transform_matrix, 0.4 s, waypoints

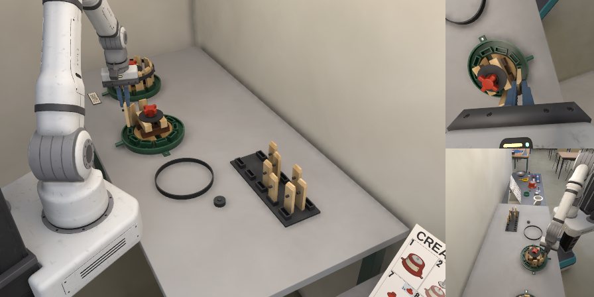R 465 297 145, 0 -1 -100, -74 67 0, 8. Base. Camera -313 -759 896, 62 51 -60, 62 -78 -2
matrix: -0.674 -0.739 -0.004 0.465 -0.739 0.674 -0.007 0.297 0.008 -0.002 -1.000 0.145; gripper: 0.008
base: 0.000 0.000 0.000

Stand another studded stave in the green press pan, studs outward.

matrix: -0.674 -0.739 -0.003 0.464 -0.739 0.674 -0.004 0.297 0.005 -0.001 -1.000 0.136; gripper: 0.001
